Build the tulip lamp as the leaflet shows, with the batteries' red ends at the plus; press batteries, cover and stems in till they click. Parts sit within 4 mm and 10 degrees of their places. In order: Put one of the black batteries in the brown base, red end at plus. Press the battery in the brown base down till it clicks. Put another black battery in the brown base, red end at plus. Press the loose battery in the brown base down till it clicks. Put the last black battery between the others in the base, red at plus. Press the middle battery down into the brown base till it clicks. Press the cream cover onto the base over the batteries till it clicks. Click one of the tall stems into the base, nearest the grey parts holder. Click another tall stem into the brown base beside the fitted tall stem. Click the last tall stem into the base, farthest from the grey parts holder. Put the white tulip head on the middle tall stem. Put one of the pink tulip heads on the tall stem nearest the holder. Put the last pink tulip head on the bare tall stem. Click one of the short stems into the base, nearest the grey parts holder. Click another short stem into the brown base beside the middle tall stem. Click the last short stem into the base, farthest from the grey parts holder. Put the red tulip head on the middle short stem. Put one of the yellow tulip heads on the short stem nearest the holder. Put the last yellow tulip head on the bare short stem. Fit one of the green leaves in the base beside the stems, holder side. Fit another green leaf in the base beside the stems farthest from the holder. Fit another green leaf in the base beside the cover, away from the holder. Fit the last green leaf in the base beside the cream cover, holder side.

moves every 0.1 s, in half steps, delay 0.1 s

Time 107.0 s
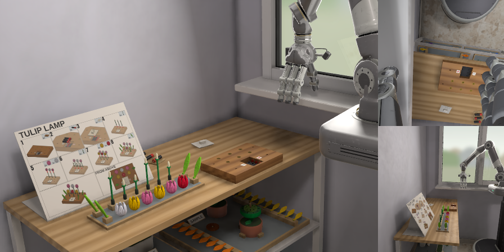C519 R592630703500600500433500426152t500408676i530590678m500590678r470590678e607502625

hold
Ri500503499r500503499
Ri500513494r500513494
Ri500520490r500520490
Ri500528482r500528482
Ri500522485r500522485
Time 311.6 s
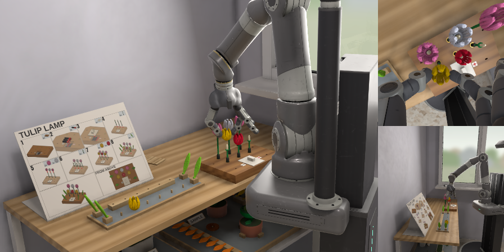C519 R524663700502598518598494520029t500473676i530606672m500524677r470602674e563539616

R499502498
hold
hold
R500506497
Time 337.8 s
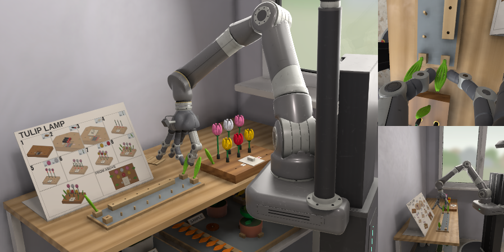C519 R487682685500596472432521570018t500479676i530615665m500520678r470616665e560561667

R500480500i500495503r500494504
R501460502i500498501m500489496r500495503
R503434500t500507498i500497502r500494504
R505414504i500493504r500493504
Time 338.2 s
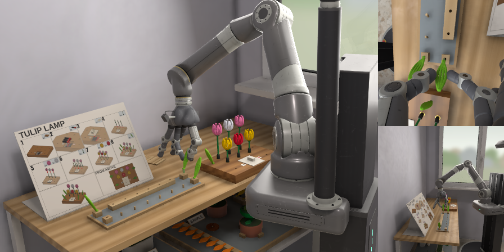C519 R487673686500596472432521571017t500480675i530609669m500520678r470609669e561558662

R514406509i500494504r500493504e519470459
R526406518e522474462
R540416530i500497502r500495502e521478465
R551424539i500499500r500495502e521482472
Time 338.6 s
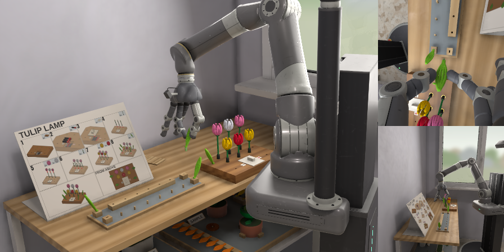C519 R492653690500596473432520571017t500480675i530603673m500520678r470602673e566551652

R564440547500498497500e523490481
R573454555r500495502
R577466560i500497501
R579474561
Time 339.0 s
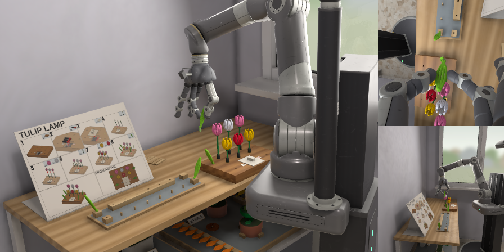C519 R508642701500596473432520570017t500480675i530602673m500520678r470596676e571549649

R581478560500500497500t500506498i500495502m500488496
R580478558i500495502
R578478559
R579482561500500497500e525512521
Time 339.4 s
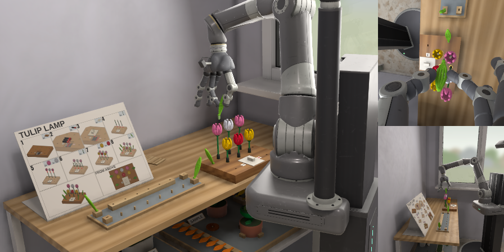C519 R523637713501596473432520570017t500480675i530596675m500520678r470595676e574550650

R581492560e528516524
R581506560502498499500e525520527
R577526558e523524531
R568544552502500496500e523528535
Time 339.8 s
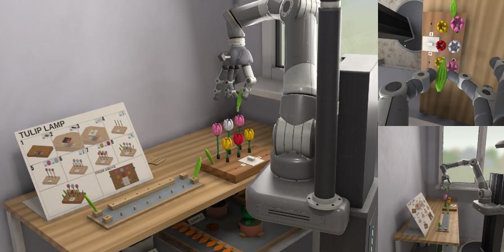C519 R543638728502596474431520570017t500480675i530595676m500520678r470595676e581555657

R554566542
R541584532502500499500
R527594520
R516596511
